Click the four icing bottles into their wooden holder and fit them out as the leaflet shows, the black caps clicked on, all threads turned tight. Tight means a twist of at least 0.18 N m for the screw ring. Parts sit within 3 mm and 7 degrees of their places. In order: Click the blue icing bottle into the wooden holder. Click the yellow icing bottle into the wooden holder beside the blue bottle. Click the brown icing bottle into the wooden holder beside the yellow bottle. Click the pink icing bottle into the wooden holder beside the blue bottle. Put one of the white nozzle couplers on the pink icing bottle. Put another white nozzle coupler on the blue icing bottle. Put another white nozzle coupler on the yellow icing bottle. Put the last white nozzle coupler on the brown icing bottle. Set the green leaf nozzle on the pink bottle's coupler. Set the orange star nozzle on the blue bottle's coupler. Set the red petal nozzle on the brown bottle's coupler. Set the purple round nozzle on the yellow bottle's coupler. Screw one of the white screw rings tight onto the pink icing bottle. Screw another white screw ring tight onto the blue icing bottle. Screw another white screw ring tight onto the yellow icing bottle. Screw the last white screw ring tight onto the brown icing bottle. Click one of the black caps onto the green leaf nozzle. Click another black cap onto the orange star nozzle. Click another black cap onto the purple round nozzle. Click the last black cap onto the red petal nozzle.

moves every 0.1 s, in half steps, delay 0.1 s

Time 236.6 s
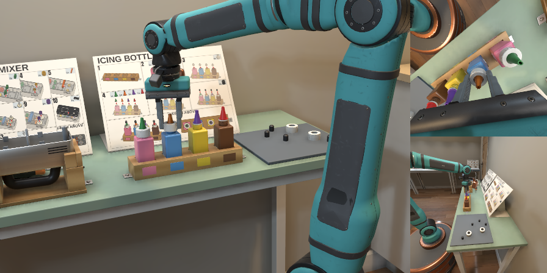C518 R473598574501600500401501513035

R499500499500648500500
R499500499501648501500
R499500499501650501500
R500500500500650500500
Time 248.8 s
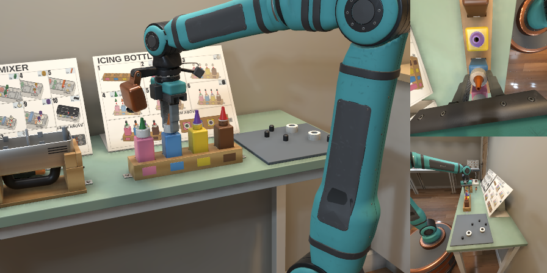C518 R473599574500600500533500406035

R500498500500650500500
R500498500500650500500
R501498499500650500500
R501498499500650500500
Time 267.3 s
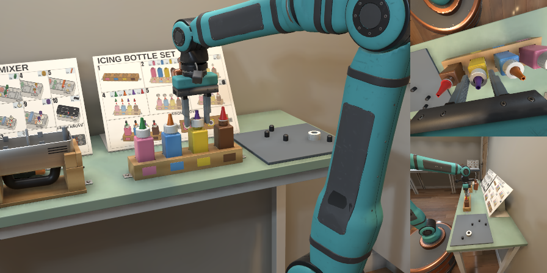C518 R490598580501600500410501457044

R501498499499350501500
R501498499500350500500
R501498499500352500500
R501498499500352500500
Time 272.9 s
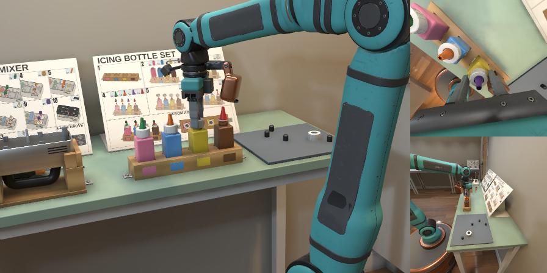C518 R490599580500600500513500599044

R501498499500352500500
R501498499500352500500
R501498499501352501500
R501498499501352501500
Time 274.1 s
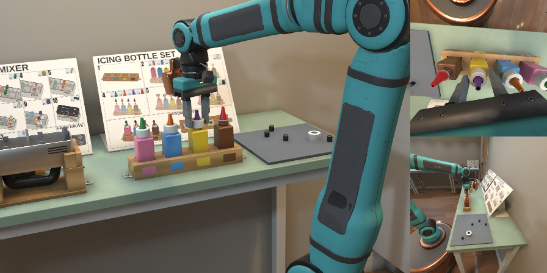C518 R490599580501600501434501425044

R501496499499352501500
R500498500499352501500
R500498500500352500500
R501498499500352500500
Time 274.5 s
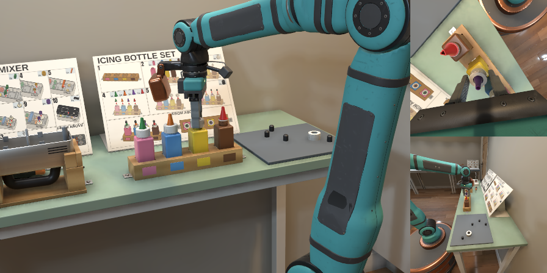C518 R490599580500600500500500400044

R501498499500352500500
R501498499500354500500
R501498499500370500500
R501498499500394500460
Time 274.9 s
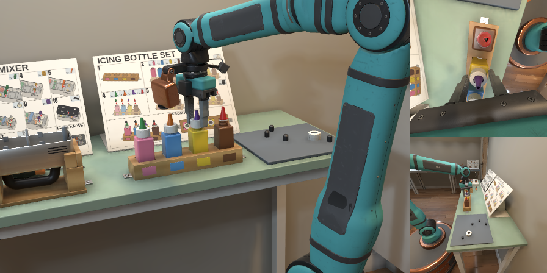C518 R490599580500600500579501438044

R501498499500432500460
R501498499500464500460
R501498499499488499490
R501498499500502500490
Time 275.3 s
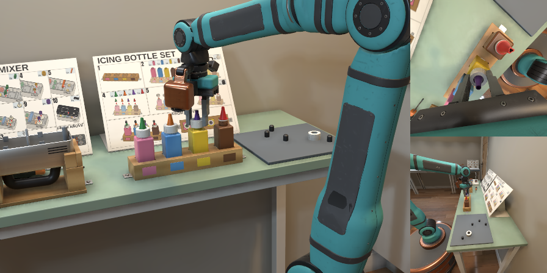C518 R490599580500600500593500464035

R501498499500526500490
R501498499500556500500
R501498499500592500500
R501498499500620500500
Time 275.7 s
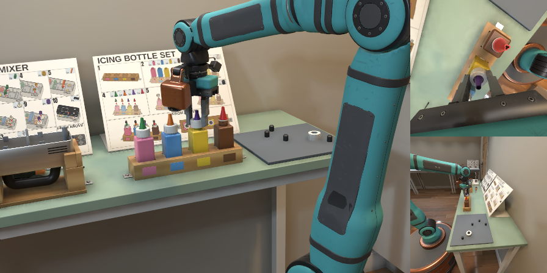C518 R490599580500600500586500450035

R501498499500638500500
R501498499500646500500
R501498499500648500500
R501498499500648500500
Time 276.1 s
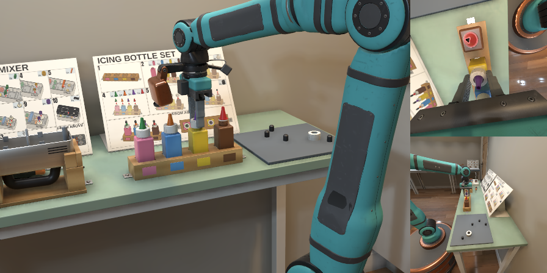C518 R490599580500600500529500404035

R501498499500648500500
R501498499500648500500
R503498497500648500500
R503498497500648500500
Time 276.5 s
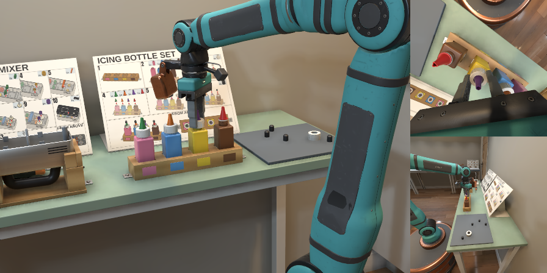C518 R490599581500600500450500413035

R503500497500648500500
R503500497500648500500
R501500496500648500500
R501500496500648500500
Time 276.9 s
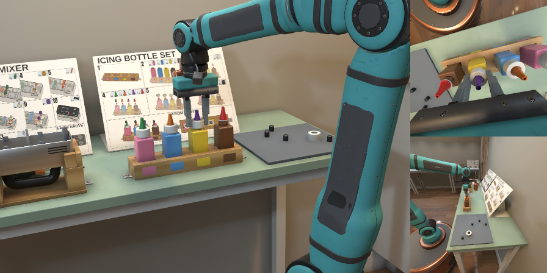C518 R490599581500600500403500477035

R501500496500648500500
R500500497500650500500
R500500497500650500500
R500500497500648500500
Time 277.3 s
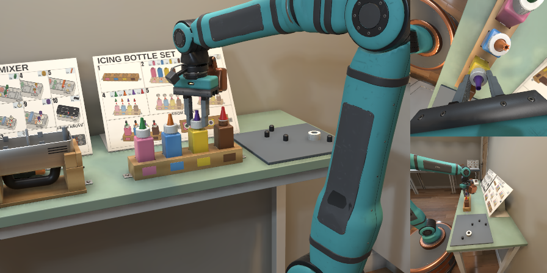C518 R490599581500600500417500556035

R500500497500648500500
R500500497500648500500
R500500497500648500500
R500500497500646500500
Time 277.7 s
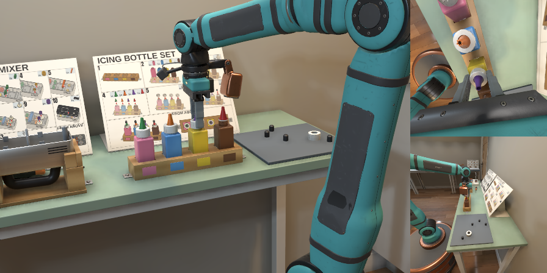C518 R490599580500600500484500599035

R500500497500628500500
R500500497500606500500
R499500499500568500500
R499500499500536500500
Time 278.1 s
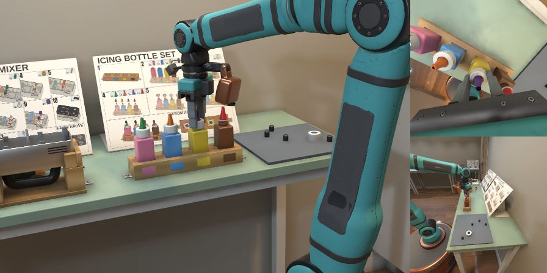C518 R490599580500600500555500584035

hold
hold
hold
hold
R499498499500500500510
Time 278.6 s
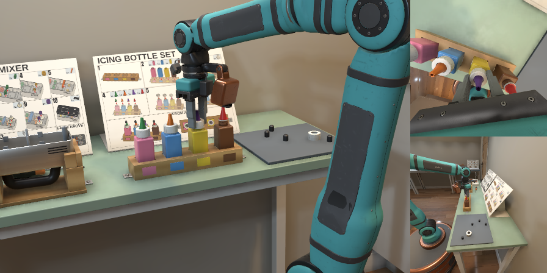C518 R490599580500600500560500580035

R499498499500498500509
hold
hold
R503498497500486500500
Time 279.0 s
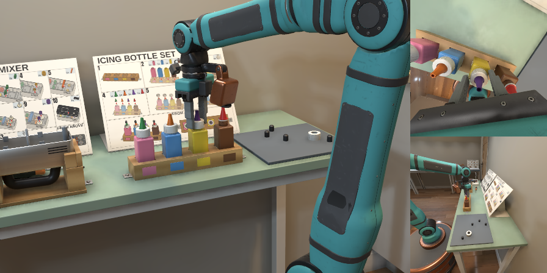C518 R490599580500600500559500581044

R501498499500462500500
R501498499500426500500
R501498499500392500500
R501498499500370500500
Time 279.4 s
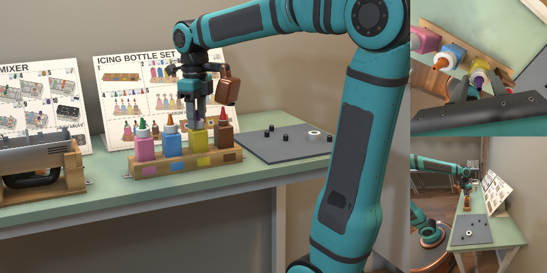C518 R490599580500600499539500592044

R501498499500358500500
R501498499500354500500
R501498499501352501500
R501498499501352501500
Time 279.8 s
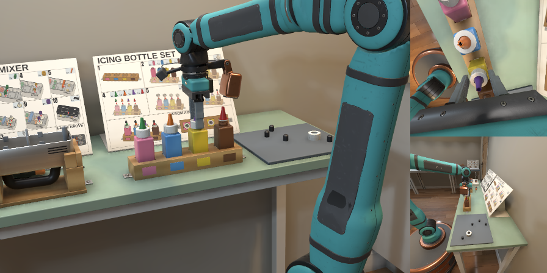C518 R490599580501600499464501593044

R501498499501352501500
R501498499500352500500
R501498499500352500500
R501498499500352500500
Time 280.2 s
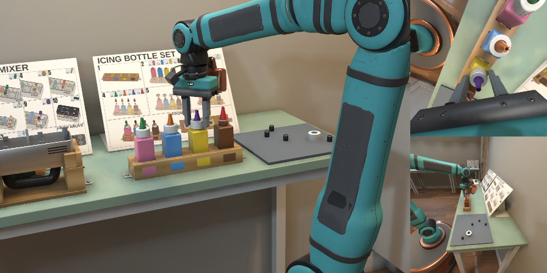C518 R490599580501600500407501537044

R501498499500352500500
R501498499500352500500
R503498500500352500500
R503498500499352501500
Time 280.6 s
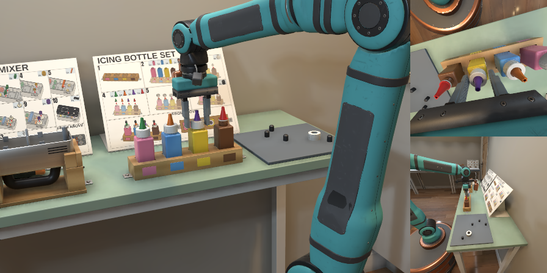C518 R490599580501600500410501457044

R503498500499352501500
R501498499499352501500
R501498499499352501500
R501498499500352500500
